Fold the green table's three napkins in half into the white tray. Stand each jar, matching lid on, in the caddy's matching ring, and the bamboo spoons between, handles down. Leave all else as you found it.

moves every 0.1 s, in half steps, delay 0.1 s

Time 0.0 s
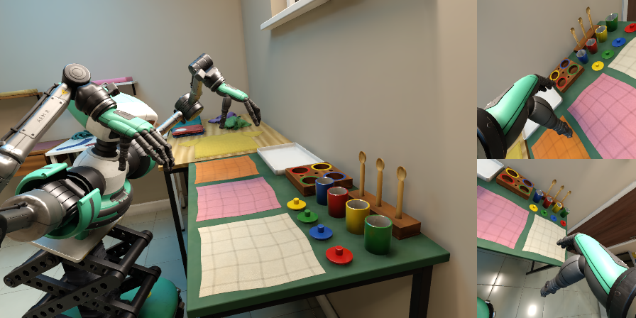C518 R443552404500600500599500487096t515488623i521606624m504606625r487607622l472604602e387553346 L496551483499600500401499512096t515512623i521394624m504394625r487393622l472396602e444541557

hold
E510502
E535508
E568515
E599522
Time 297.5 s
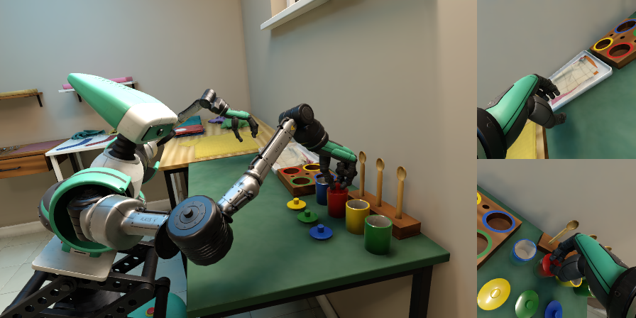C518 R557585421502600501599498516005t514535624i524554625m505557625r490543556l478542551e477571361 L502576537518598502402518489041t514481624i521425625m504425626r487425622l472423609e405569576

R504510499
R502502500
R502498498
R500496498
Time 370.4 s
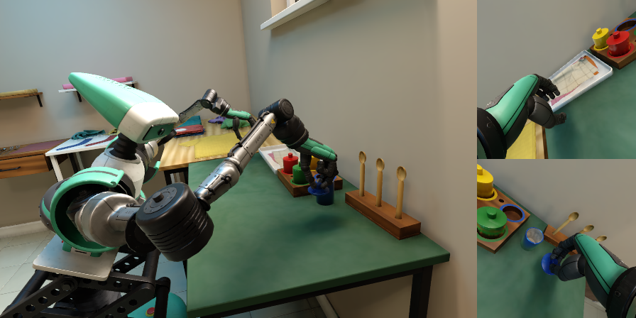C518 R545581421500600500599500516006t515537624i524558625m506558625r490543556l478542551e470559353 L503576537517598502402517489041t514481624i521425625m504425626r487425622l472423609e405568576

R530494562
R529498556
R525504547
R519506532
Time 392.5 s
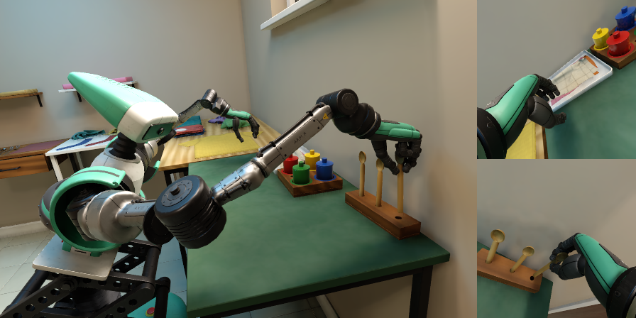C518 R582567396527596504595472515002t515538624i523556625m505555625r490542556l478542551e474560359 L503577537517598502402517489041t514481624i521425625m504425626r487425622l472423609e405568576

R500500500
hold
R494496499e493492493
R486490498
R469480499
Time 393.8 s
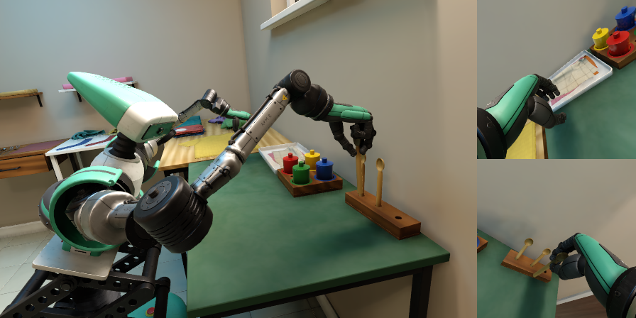C518 R563557408527596504595472515002t515538624i523556625m505555625r490542556l478542551e469557352 L503577537517598502402517489041t514481624i521425625m504425626r487425622l472423609e405568576

R480494566
R482492567
R482494569
R482496569
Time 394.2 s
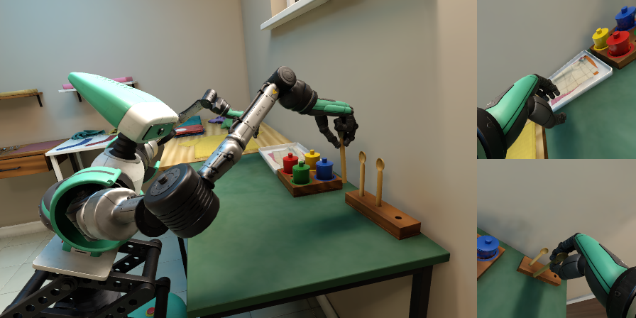C518 R559556423527596504595472515002t515538624i523556625m505555625r490542556l478542551e472554358 L503577537517598502402517489041t514481624i521425625m504425626r487425622l472423609e405568576

R482496571e512484539
R482496571e512478541
R483496573
R485496573
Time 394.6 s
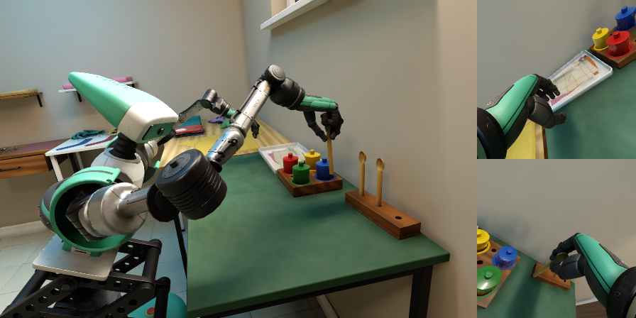C518 R556555438527596504595472515002t515538624i523556625m505555625r490542556l478542551e475551366 L503576537517598502402517489041t514481624i521425625m504425626r487425622l472423609e405568576

R487498573
R487498573t500511496r500501500
R487498573
R489498574
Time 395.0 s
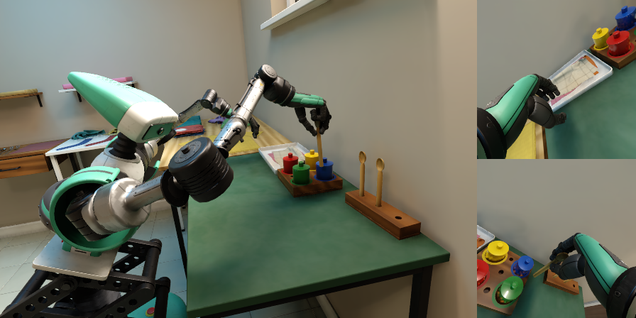C518 R553555454527596505595473515002t515538624i523556625m505555625r490542556l478542551e478548377 L503577537517598502402517489041t514481624i521425625m504425626r487425622l472423609e405568576

R492500578e503486562
R499504571
R509508559
R529518542
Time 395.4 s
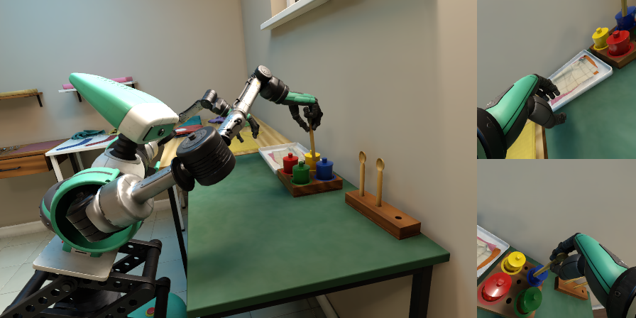C518 R552556469527596504595473515002t514538624i523556625m505555625r490543556l478542551e480546390 L503577537517598502402517489041t514481624i521425625m504425626r487425622l472423609e405569576

R545534532
R541546518
R528548510
R512538502
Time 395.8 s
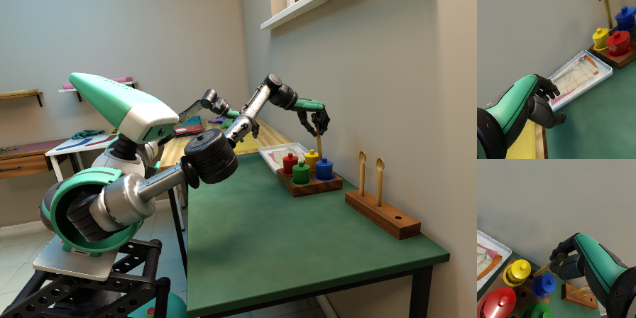C518 R560563475527596504595473515002t514538624i523556625m505555625r490543556l478542551e481549399 L503577537517598502402517489041t514481624i521425625m504425626r487425622l472423609e405569576

R504524499
R500512500
R500504500
hold
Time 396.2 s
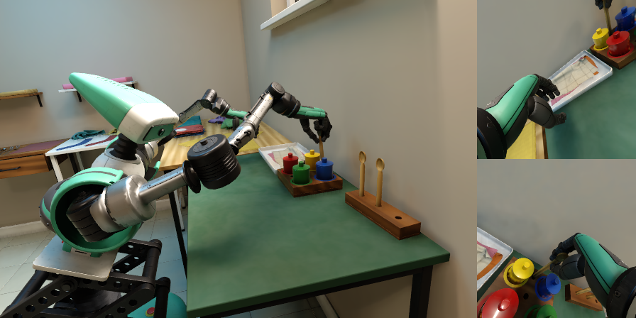C518 R561568475527596505595472515002t514538624i523556625m505555625r490543556l478542551e482552399 L503577537517598502402517489041t514481624i521425625m504425626r487425622l472423609e405569576

hold
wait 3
R500498498e498492498
hold
hold
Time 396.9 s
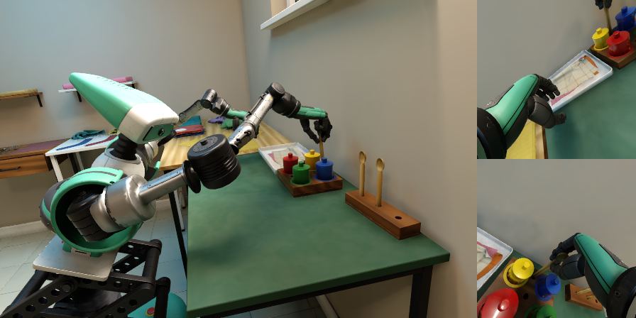C518 R561568475527596505595472515002t514538624i523556625m505555625r490543556l478542551e482552399 L503577537517598502402517489041t514481624i521425625m504425626r487425622l472423609e405569576

hold
hold
R500498500499500504500
R500498500499500508500
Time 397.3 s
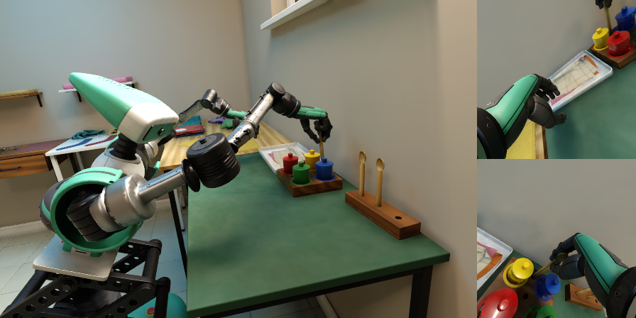C518 R561568475527596504595473515002t514538624i523556625m505555625r490543556l478542551e482551399 L503577537517598502402517489041t514481624i521425625m504425626r487425622l472423609e405569576

R502498502499500508500
R502500502499500508500
hold
hold
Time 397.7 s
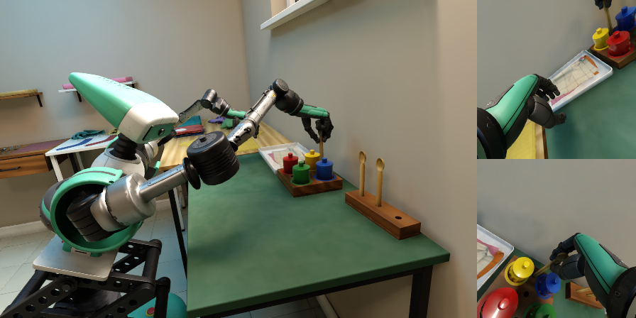C518 R562568475521598504597479515002t514538624i523556625m505555625r490543556l478542551e481551402 L503577537517598502402517489041t514481624i521425625m504425626r487425622l472423609e405569576

hold
Ri498492497m501495498
R498500500
R496502501
R498506500
